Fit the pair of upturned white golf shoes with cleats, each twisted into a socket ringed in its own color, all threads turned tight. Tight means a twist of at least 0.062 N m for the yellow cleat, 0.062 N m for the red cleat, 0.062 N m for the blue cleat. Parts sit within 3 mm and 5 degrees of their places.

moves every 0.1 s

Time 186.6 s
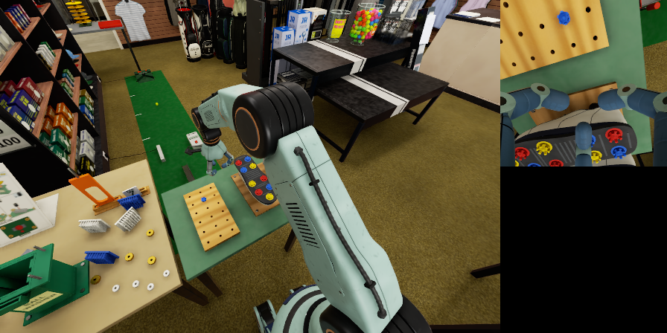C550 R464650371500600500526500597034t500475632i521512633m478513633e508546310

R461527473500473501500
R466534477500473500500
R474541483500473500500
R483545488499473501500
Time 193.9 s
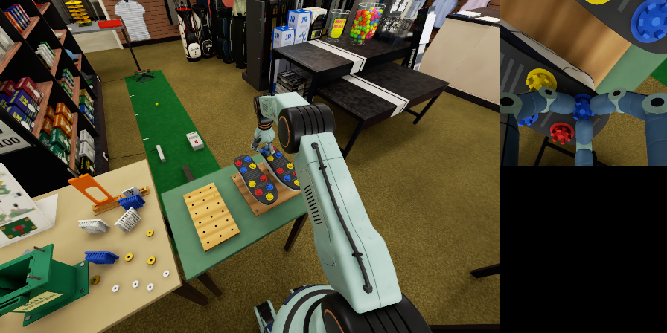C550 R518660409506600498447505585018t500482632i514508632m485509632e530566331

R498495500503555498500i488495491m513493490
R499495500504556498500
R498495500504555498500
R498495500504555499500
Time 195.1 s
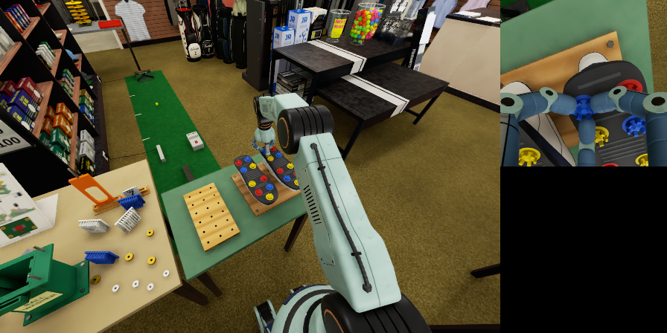C550 R518661409507600498589493456018t500483631i516507633m487513633e530567331

R499496500502532499500t500506496i485497490m511488489
R499496500501512500500i484499490m509486489
Rm508485489
Ri483500490
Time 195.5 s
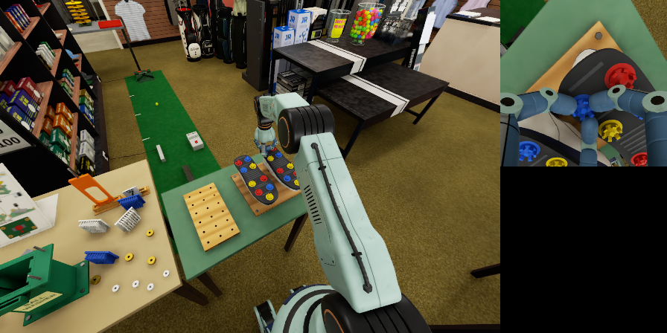C550 R518660409506600498573494432018t500483631i516506632m488514632e530567331

Rt500505497i489497493m508491492
R499495500501500503500t500502499i496500498m503496498
R499491500502500506500t500499500i501500500m499501500
R499483498502500505500t500496500i503501500m497502500
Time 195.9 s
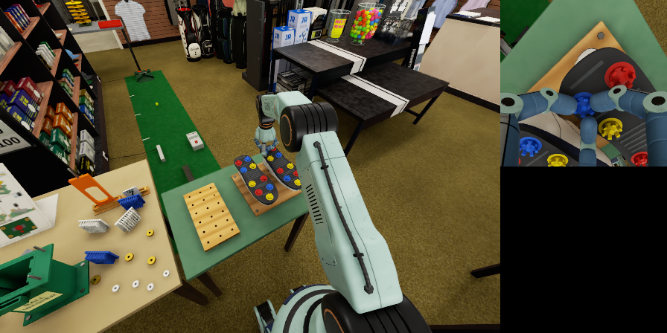C550 R518659409502600499573498432018t500484631i516507633m488513633e532564330

R499476495501498502500t500494500i505502499m495504500
R498471490500488501500t500486502i514509503m485507503
R496468485499477500500t500483510i521514514m476510514
R495469480499466500500t500470514i528519513m469513513
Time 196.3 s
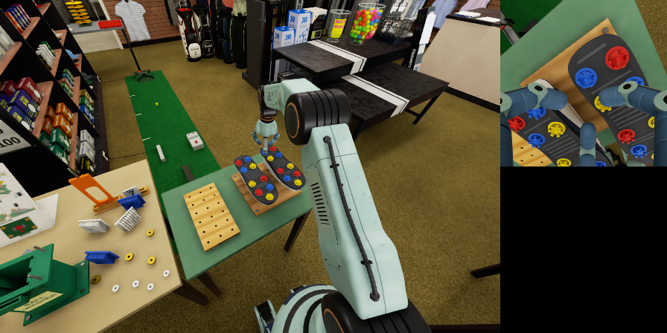C550 R517647405500600500584500446047t500470635i528514638m475520638e532554325

R495471477500458500500t500466512i532521509m465516509
R494473474500455501500t500461506i533521502m465517502
R493475472499455500500t500472502i524514500
R493476472499454500500t500481499
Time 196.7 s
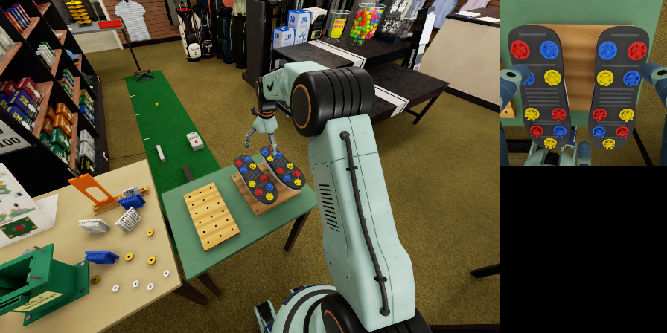C550 R515636395500600501600500500128t500430648i563537647m437537647e532541316

R493478471500454500500
R493479470500454500500t500496499
R493480469499454500500t500500499
R493481469499455500500
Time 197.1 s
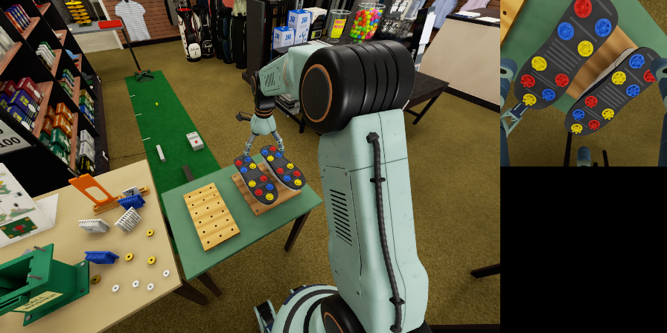C550 R511626381500600501571499570142t500418647i571541646m429541646e532529304

R492482469499455501500
R492482468499455501500
R493483468499455500500
R493485469500454500500
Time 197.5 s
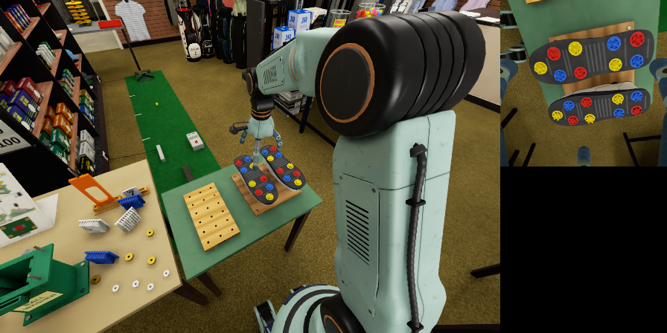C550 R508619368500600501519500598142t500418646i571541646m429541646e533521292

R493487472500456500500
R495490480499465500500
R497494488499474500500
R498498495499486500500
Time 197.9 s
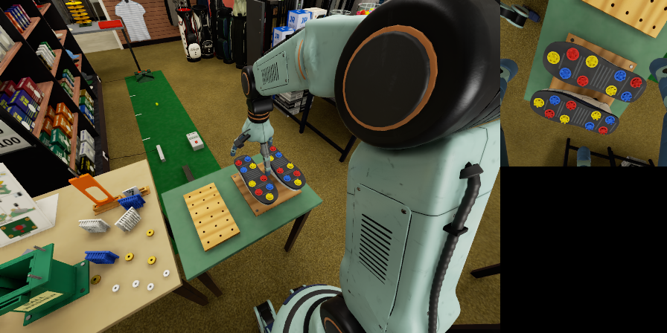C550 R506614357500600501458499591142t500418646i571541646m429541646e535517284

R499499499
hold
R500500500500500500500
hold
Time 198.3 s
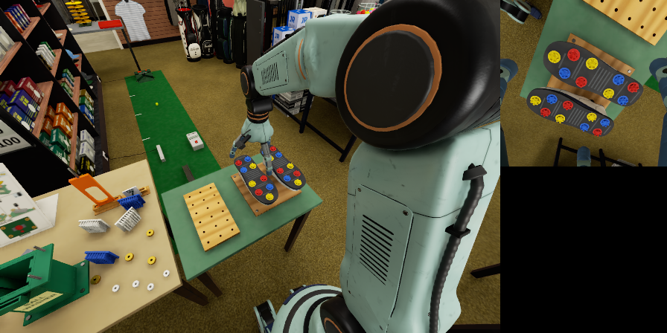C550 R506614357500600500454500589142t500418646i571541646m429541646e535516284

hold
hold
hold
hold
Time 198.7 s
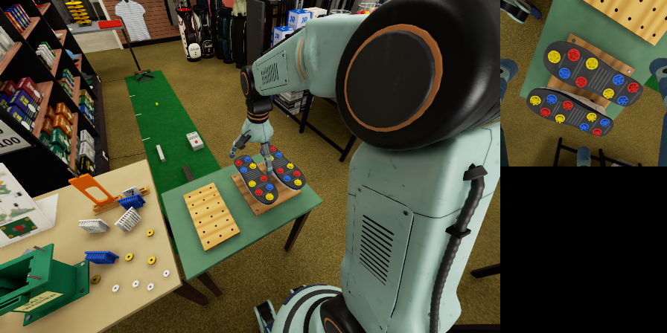C550 R506614357500600500454500589142t500418646i571541646m429541646e535516284

hold
hold
hold
hold
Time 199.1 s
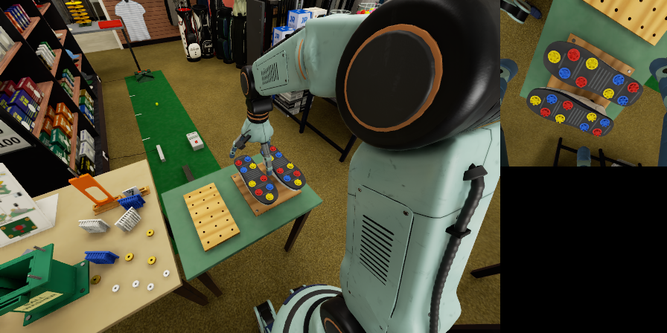C550 R506614357500600500454500589142t500418646i571541646m429541646e535516284

done
